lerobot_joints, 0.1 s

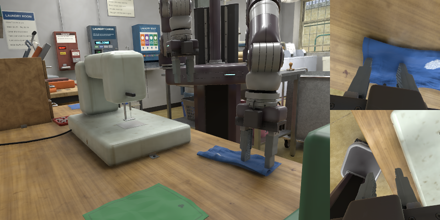R joints -19 7 26 106 1 38 -19, 387 -73 963, 3 2 -100, 60 -80 0, 36. L joints -4 66 11 52 3 46 -29, 617 136 797, 8 -5 -100, -51 -86 0, 45. Torso joints 675. Camera 1152 81 1029, -94 -28 -21, -27 96 -6
{"right_j1.pos": -19.2, "right_j2.pos": 6.8, "right_j3.pos": 26.1, "right_j4.pos": 106.5, "right_j5.pos": 1.1, "right_j6.pos": 38.3, "right_j7.pos": -18.5, "right_grip.pos": 38, "left_j1.pos": -4.4, "left_j2.pos": 66.2, "left_j3.pos": 10.6, "left_j4.pos": 52.3, "left_j5.pos": 3.5, "left_j6.pos": 46.0, "left_j7.pos": -28.8, "left_grip.pos": 48, "t1.pos": 675.0}

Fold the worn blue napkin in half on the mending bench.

{"right_j1.pos": -19.2, "right_j2.pos": 6.9, "right_j3.pos": 26.2, "right_j4.pos": 106.4, "right_j5.pos": 1.1, "right_j6.pos": 38.2, "right_j7.pos": -18.4, "right_grip.pos": 38, "left_j1.pos": -4.4, "left_j2.pos": 66.5, "left_j3.pos": 10.6, "left_j4.pos": 52.2, "left_j5.pos": 3.5, "left_j6.pos": 45.9, "left_j7.pos": -28.8, "left_grip.pos": 48, "t1.pos": 674.9}
